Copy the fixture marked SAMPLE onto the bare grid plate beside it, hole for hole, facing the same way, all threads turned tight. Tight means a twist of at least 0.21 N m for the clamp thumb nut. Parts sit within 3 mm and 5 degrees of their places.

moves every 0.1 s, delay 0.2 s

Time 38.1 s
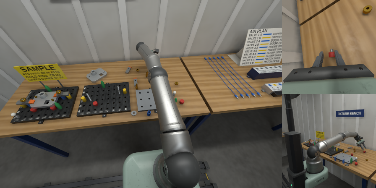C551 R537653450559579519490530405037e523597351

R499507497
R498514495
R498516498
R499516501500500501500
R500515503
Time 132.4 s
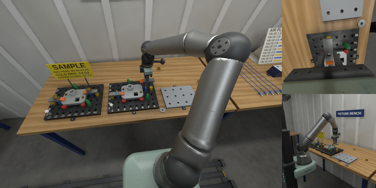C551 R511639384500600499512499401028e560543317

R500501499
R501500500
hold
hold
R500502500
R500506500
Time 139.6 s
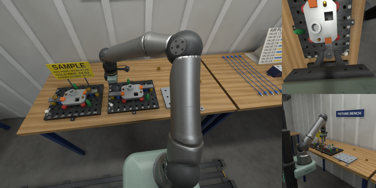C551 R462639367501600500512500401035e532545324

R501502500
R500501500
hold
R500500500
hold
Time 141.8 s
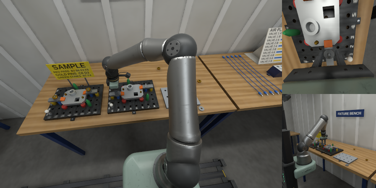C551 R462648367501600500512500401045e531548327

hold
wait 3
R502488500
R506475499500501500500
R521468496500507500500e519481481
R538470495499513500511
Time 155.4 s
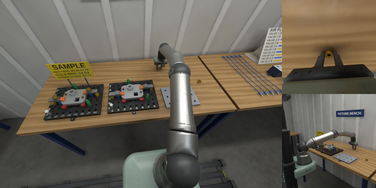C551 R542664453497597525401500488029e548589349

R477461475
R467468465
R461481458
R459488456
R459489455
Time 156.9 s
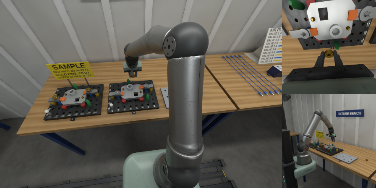C551 R484635391497597526401500488029e525533307

R460499458
R465507463
R478515477
R492519492
R499514499
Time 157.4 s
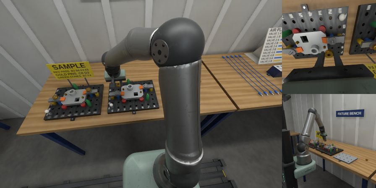C551 R463635369497597526401500488029e517530299

R499506499
R500502499
hold
hold
R500500500
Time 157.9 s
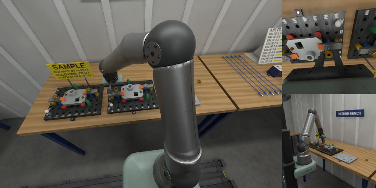C551 R462640368497597525401500488029e516531301

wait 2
R500503500
R500507501
R500510501
R500510500
R500506500
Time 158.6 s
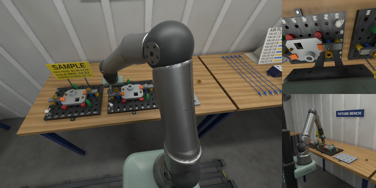C551 R462642368497597525401500488029e515532302

hold
hold
R500500500500499500510
R500500500500497500509
R500500500499487500500
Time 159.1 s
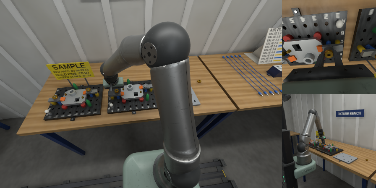C551 R462644368497597525401500488029e515532303

R500500500498475500500e518502510
R500501500498463499500
R499501499497455498500
R499500499497452498500
R500500500497452498500
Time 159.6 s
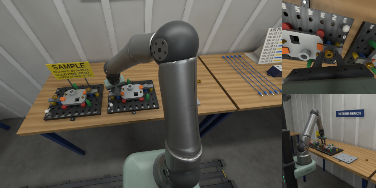C551 R462644368488597519416501445038e524534309

R500501500498451497500e525518527
R499501500499451497500
R500500500500452497500
R500500499500452496500
R500501499501451496500
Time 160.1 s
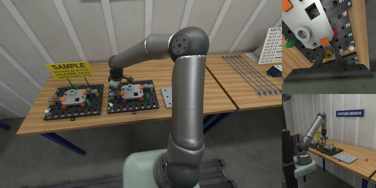C551 R461644368484599501494500400038e536544322

R501501500502451497500
R501500500502452497500e505517516
R500501500502452497500
R500501500503452498500
R500500500504451499500
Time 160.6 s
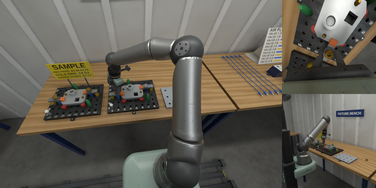C551 R462645367495600493577500436038e539553332

R501500500504451499500
R500501500503453500500e507511508
R500501500503460501500
R500501500503470501462
R500500500502484500500
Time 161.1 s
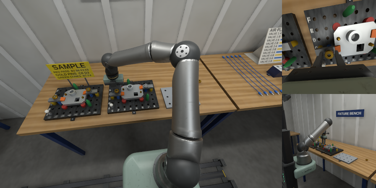C551 R462645367500600498597500523038e542559336

R500500500500498500500
R500500500500514500500
R500500500500528500500e496494496
R500500500500541500500
R500500500500550500500
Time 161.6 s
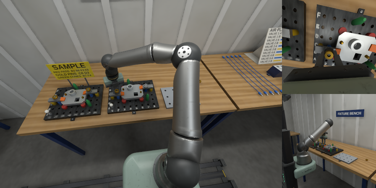C551 R462645368500600500596500528028e541558335

R500500500500553500500
R500500500500554500500
R499500500500555500500e488488489
R499500500500554500500
R499500500500554500500
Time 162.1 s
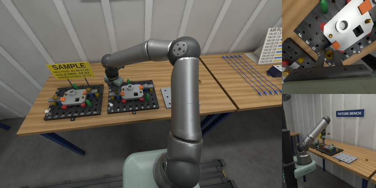C551 R462645368500600500569500428028e535550329

R499500500500554500500
R499500500500554500500
R499500500500554500500
R499500500500555500500e488492490
R499500500500555500500
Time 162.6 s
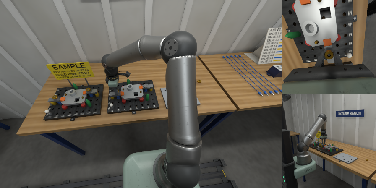C551 R462645367500600500483500401028e527543321

R499500501500554500500
R499500501500554500500
R499500501500554500500
R499500501500554500500
R499500501500554500500
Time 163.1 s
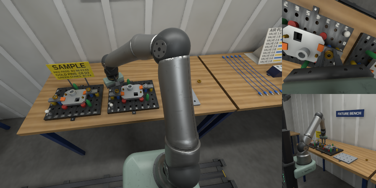C551 R462645367500600500406500466028e519540316

R500500501500555500500e490497492
R500500501501555500500
R500500501500554500500
R500500501500554500500
R500500501500554500500
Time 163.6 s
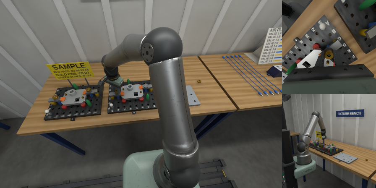C551 R462645367500600500424500565028e512538310

R500500501500554500500
R500500500500554499500
R500500500500555499500e490500493
R500500500500553500500
R500500500500545500500
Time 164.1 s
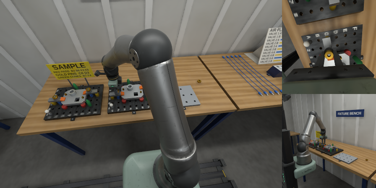C551 R462645367500600500518500598028e506537306

R500500500500534499500
R500500500500519500500
R500500500500506500500
hold
hold
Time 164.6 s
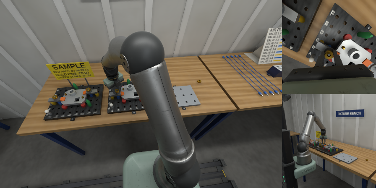C551 R462645367500600500573500568028e502537303

R500500500500499500510e495500497
R500500500500497500500e493500496
R500500500500486500500e497500498
R500500500500472500500
R500500500500459500500
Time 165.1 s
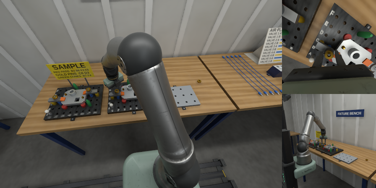C551 R462645367500600500569500572038e501537302

R500500500500450500500
R500500501500446500500
R500500500500445500500
R500500500500446500500
R500500500500446500500
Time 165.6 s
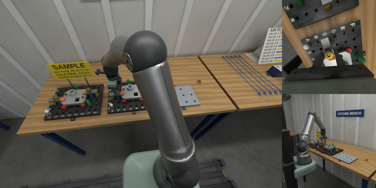C551 R462645368500600500489500599038e506537306

R500500500500446500500
R500500500500446500500
R500500500500446500500
R500500500500446500500e515503511
R500500500499445500500
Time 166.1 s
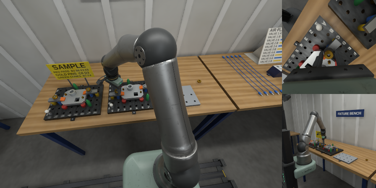C551 R462645368500600501408500540038e512538310

R501501500499445500500
R500500500500446500500
R500500500500446500500
R500500500500446500500
R500500500500446500500
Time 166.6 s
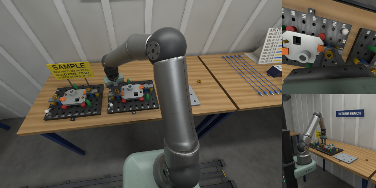C551 R462645368500600500426500432038e520540316

R500500499500446500500e515507512
R500501500500446500500
R500500500500446500500
R500500500500446500500
R500500500500446500500
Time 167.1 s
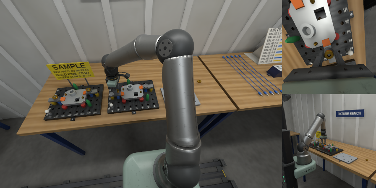C551 R462645367500600500522500402038e527544322

R500500500500446500500e515512513
R500500500500445500500
R500500501500446500500
R500500500500446500500
R500501500500447500500
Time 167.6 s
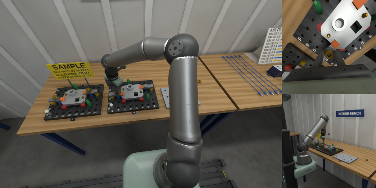C551 R462645368501600500596499470038e535550329

R500501500500455500500
R500500500500466500462e510512509
R500500500500481500500
R500500500500497501500
R500500500500514501500
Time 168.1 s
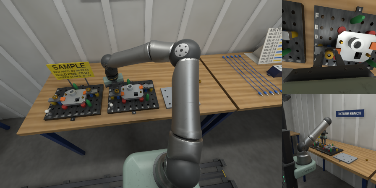C551 R462645367501600500591499541029e540556334

R500500500499529500500
R500500500499541500500
R500500500500550500500
R500500500500554500500
R500500500500554500500
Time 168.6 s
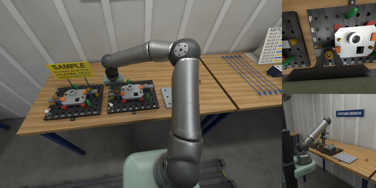C551 R462645368500600500600500493029e536551330

R499500500500554500500e487489489
R499500500500554500500
R499500500500554500500
R499500500500555500500
R499500500500555500500
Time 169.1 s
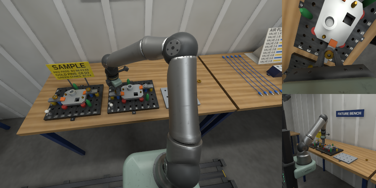C551 R462645367500600500544500410029e528545323

R499500500500554500500
R499500500500554500500e488495491
R499500501500554500500
R499500501500554500500
R499500501500554500500
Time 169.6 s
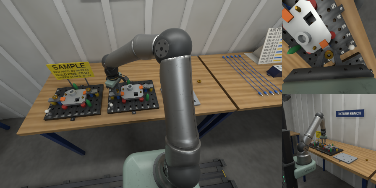C551 R462645367499600500444500417029e521540317

R499500501500554500500
R499500501500554500500
R499500501500554500500
R500500501500554500500
R500500501500555500500
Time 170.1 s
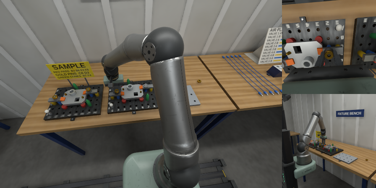C551 R462645367500600500400500507029e513538311

R500500501500554500500
R500500501500554500500e490499494
R500500501500555500500
R500500501500555500500
R500500501500554499500
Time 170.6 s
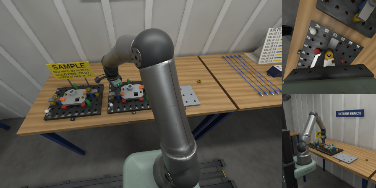C551 R462646367500600500457500590029e507537307

R500500500500554499500
R500500500500553500500
R500500500500545500500
R500500500500534500500
R500500500500519500500
